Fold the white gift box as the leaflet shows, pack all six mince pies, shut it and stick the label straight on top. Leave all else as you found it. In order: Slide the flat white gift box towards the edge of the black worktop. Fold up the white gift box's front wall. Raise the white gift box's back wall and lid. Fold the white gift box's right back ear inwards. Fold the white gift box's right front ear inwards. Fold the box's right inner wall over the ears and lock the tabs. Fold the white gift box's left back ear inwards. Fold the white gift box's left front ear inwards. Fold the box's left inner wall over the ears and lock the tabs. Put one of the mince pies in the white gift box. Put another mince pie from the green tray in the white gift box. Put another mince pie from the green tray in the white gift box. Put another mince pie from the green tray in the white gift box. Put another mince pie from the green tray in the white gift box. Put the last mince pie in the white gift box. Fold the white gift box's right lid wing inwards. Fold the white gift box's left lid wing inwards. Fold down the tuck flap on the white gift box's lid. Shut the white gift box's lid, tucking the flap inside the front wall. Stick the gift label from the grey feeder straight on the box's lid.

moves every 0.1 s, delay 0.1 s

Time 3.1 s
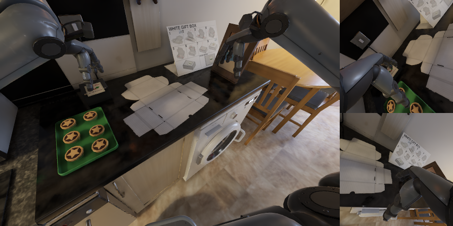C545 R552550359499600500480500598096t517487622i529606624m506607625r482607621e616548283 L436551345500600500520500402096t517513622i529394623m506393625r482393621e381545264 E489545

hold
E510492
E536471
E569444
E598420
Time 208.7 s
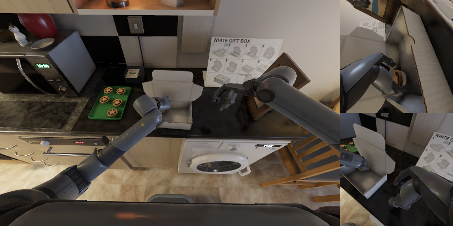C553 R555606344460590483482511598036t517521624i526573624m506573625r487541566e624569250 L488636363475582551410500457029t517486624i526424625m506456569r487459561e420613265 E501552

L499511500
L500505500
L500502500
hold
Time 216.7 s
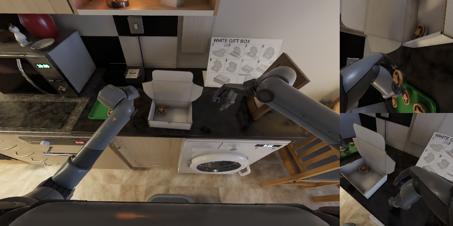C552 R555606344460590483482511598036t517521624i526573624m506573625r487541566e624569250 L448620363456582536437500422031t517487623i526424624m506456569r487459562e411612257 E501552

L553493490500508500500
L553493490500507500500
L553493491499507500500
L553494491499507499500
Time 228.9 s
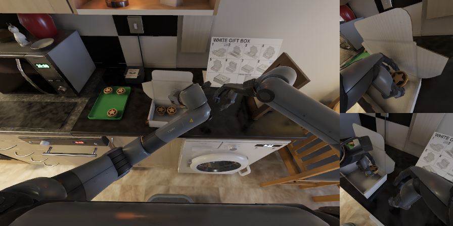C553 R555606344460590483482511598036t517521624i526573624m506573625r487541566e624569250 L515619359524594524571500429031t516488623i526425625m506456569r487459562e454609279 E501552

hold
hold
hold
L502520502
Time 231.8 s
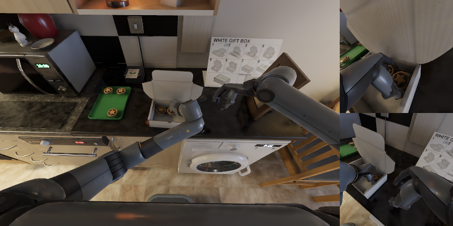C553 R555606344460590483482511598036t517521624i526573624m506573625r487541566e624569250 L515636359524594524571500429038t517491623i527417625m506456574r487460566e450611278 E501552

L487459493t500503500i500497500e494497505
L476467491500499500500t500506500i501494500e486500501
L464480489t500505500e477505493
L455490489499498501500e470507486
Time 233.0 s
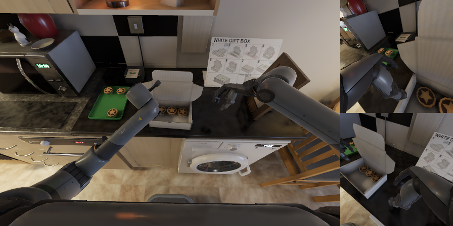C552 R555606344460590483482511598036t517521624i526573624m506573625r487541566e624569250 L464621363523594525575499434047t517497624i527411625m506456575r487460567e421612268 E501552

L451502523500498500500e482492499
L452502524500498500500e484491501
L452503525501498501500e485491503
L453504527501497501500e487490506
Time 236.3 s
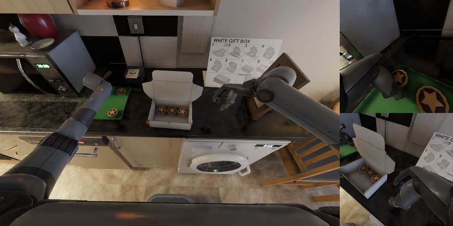C552 R555606344460590483482511598036t517521624i526573624m506573625r487541566e624569250 L396641405520594528582500442039t517493624i527418625m506456575r487460567e412594286 E501552

Lt500498500i500505500
Lt500498500i500505500
Lt500501500i500501500
Lt500498500i500503500m500500498r500500499
Lt500497500m500500497r500500497
Lt500496500i500504500m500500497
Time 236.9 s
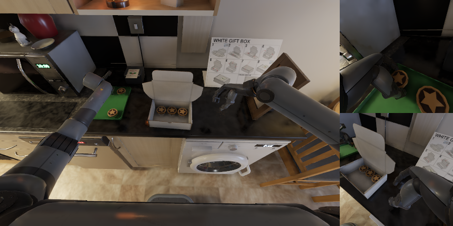C552 R555606344460590483482511598036t517521624i526573624m506573625r487541566e624569250 L396641405520594528582500442036t517492624i526423625m506456574r487460566e412594286 E501552

Lt500495500m500500497r500500497
Lm500500497
Li500504499r500499498
Li500505499
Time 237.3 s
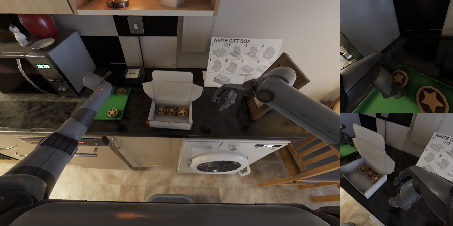C552 R555606344460590483482511598036t517521624i526573624m506573625r487541566e624569250 L396641405520594528582500442034t516491624i526424625m506456570r487460563e412594286 E501552

L500497499
L502479498
L506462495500502500500
L518465486499508500500
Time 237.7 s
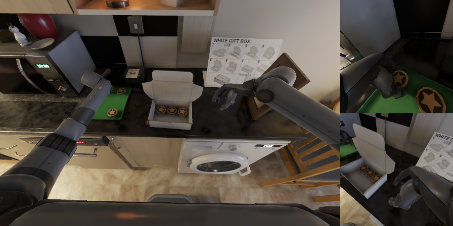C553 R555606344460590483482511598036t517521624i526573624m506573625r487541566e624569250 L397634404520594528581500442033t516490624i526425625m506456569r487459562e411594285 E501552

L529478476499514500500e482507477
L537487470500517500500
L540491467500519500500
L542492467499519499500
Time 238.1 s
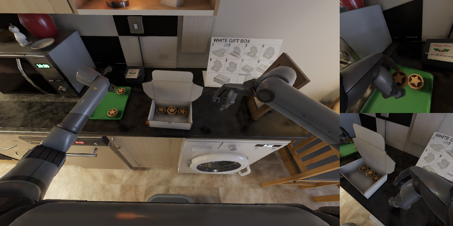C552 R555606344460590483482511598036t517521624i526573624m506573625r487541566e624569250 L410625394525594524568501427033t516490624i526426625m506456569r487459562e404597277 E501552

L543492468499519499500t501495500
L544492469499519500500
L544492469499520500500
L545492471499520499500e492500488
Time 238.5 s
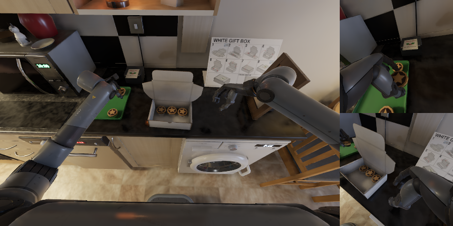C552 R555606344460590483482511598036t517521624i526573624m506573625r487541566e624569250 L429621380530594516545501410032t517489624i526426625m506456569r487459562e400600266 E501552

L546492472499519499500e494499492
L547492473499519499500e497500496
L548492475500519499500e500500499
L548492476500519499500
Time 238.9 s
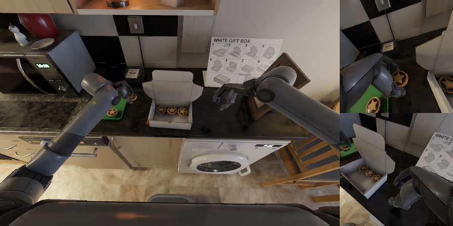C552 R555606344460590483482511598036t517521624i526573624m506573625r487541566e624569250 L449618367533594506518500402031t517489624i526426625m506456569r487459562e398600263 E501552

L548492477499519500500
L549493478499519500500
L550495480500519499500
L550498483500519499500
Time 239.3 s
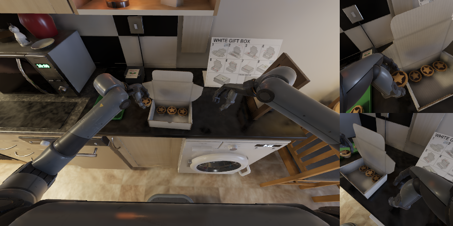C552 R555606344460590483482511598036t517521624i526573624m506573625r487541566e624569250 L470615357533594496489500401031t517489624i526426625m506456569r487459562e400601265 E501552

L551500485500519500500
L552503489500519500500
L553506491499519499500
L553508493499518499500
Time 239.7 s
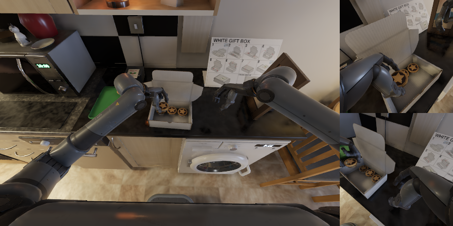C552 R555606344460590483482511598036t517521624i526573624m506573625r487541566e624569250 L493616351531594487461500408031t517489624i526426625m506456569r487459562e406601273 E501552

L551508495500517499500
L539506496500513500500
L524504497500508500500
L510502499501504499500
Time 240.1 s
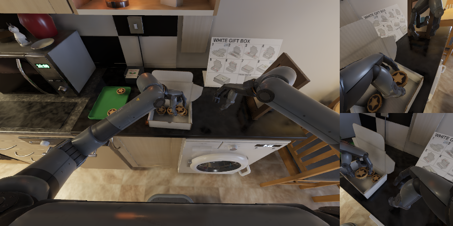C553 R555606344460590483482511598036t517521624i526573624m506573625r487541566e624569250 L512619348527594479441499419031t517489624i526426625m506456569r487459562e417600283 E501552

L502500500
hold
hold
L502519499
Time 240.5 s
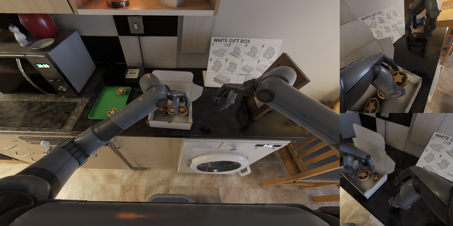C552 R555606344460590483482511598036t517521624i526573624m506573625r487541566e624569250 L514619348527594480439500420031t517489624i526426625m506456569r487459562e419600284 E501552

L503537498
L503540497
L502533497500500500500
L502526498
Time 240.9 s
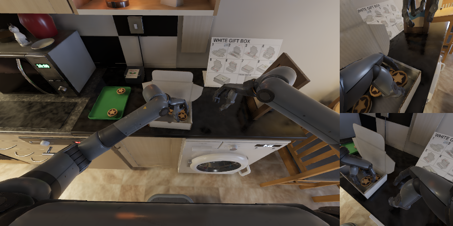C552 R555606344460590483482511598036t517521624i526573624m506573625r487541566e624569250 L515633348527594479439500420031t517489624i526426625m506456569r487459562e419604280 E501552

L501519499
L501511499
L500505499
hold
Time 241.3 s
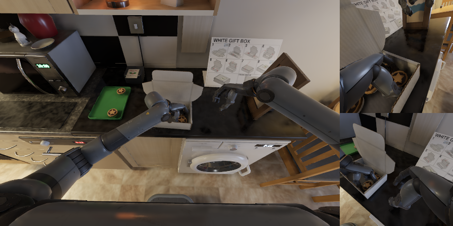C552 R555606344460590483482511598036t517521624i526573624m506573625r487541566e624569250 L516640347527594479439500420031t517489624i526426625m506456569r487459562e420606278 E501552

hold
hold
Lt500498500i500502500
Lt501500500i500500501
Lt500501500i500499500
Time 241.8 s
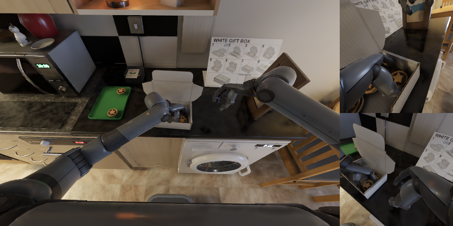C552 R555606344460590483482511598036t517521624i526573624m506573625r487541566e624569250 L516640347527594479439500420031t517489624i526426625m506456569r487459562e421606278 E501552

L500500500t500502500i500498500
Lt500503500i500498499
Lt500503500i500497500
Lt500504500i500496500
Lt500502500i501494500m500500501r500500501
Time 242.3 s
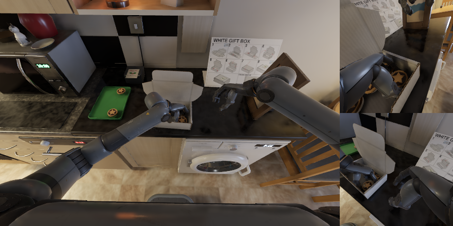C552 R555606344460590483482511598036t517521624i526573624m506573625r487541566e624569250 L516640347527594479439500420036t517492624i526423625m506456569r487459562e421606278 E501552

Lt500499500m500500503r500501503
hold
L498492502
L494479505
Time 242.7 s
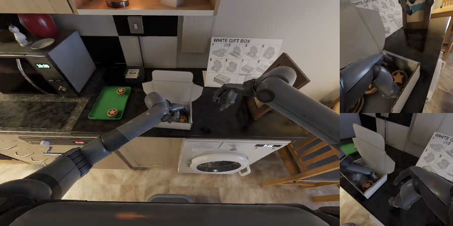C552 R555606344460590483482511598036t517521624i526573624m506573625r487541566e624569250 L516640347527594479439500420039t517492624i527417625m506456572r487459564e421606278 E501552

L491467506
L489460506m500500501
L481463506500497500500t500505500i501494500m500500502r500500501
L469474505499491501500r500500502
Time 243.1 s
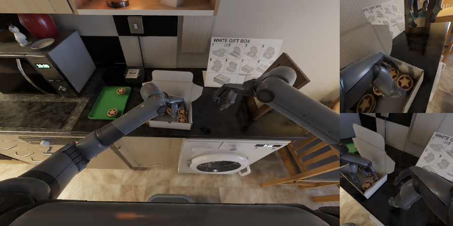C552 R555606344460590483482511598036t517521624i526573624m506573625r487541566e624569250 L512628350527594480440500420039t517492624i527417625m506456572r487460564e418602281 E501552

L457487504499486501500
L450496503500483501500m500500501
L447501502500482501500
L446502502500481501500
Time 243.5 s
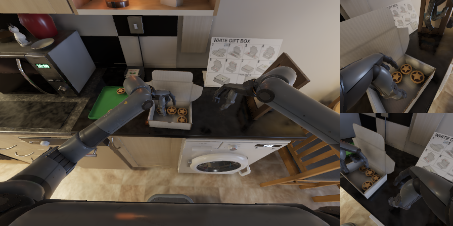C552 R555606344460590483482511598036t517521624i526573624m506573625r487541566e624569250 L495620352530594485456500410046t517497624i527411625m506456574r487460566e408601275 E501552

L446502503500481501500
L446502503500481501500
L448502506500481501500
L451503512499481501500
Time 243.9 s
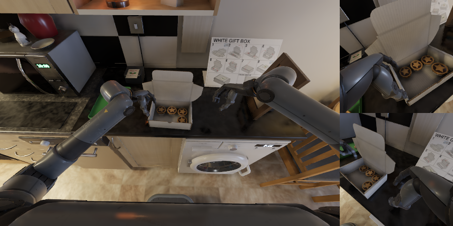C552 R555606344460590483482511598036t517521624i526573624m506573625r487541566e624569250 L471621353532594494484500401047t517497624i527411625m506456575r487460566e399602262 E501552

L455504521499481501500
L459505530500481502500
L463506537500481502500e504498514
L467506540500481501500
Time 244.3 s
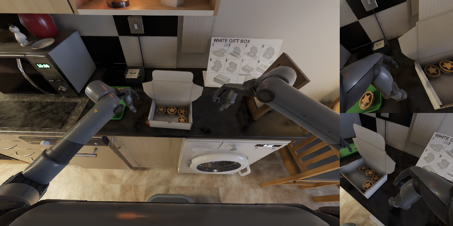C552 R555606344460590483482511598036t517521624i526573624m506573625r487541566e624569250 L451623362532595503513499401047t517497624i527411625m506456575r487460566e397601259 E501552

L468506541501481501500
L468506541501481502500
L468506541500481502500
L469506542500481501500
